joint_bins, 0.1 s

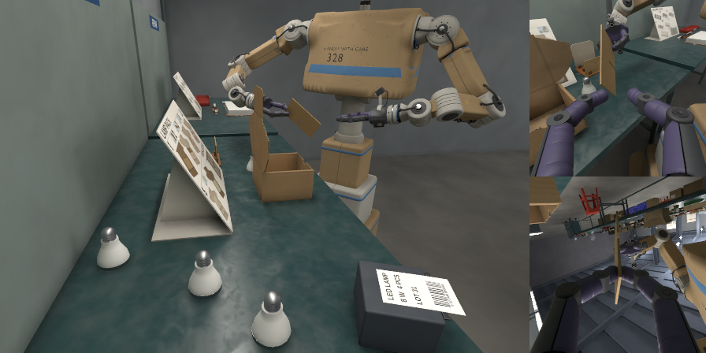R joints 26 60 -51 104 -34 40 -41, 313 -145 208, 2 99 -15, -97 6 24, 0, tips 0 -5 145, 0 7 146. L joints 11 38 -24 114 -58 15 124, 291 61 214, 4 -98 -19, -100 -4 0, 21, tips 0 19 146, 0 -19 147. Torso joints 573. Base. Camera 1290 410 422, -77 -51 -39, -56 83 2

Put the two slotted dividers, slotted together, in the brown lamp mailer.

132 125 126 135 127 120 117 0 128 128 128 128 128 128 128 128 128 128 128 128 128 44 128 128 128 128 128 128 128 128 128 128
